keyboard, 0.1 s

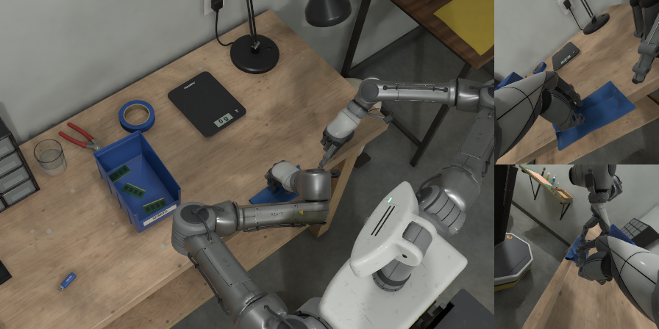R 339 1535 963, -13 98 -12, -73 -18 -66, 0, tips 27 86 102, 31 119 131, 5 43 71, -10 41 64. L 190 1545 851, -2 100 3, 62 4 -78, 15, tips 16 -35 134, 25 -66 136, 7 -67 136, -11 -65 131. Base. Camera 1586, 5 86 51, 100 -5 0

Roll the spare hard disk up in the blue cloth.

-
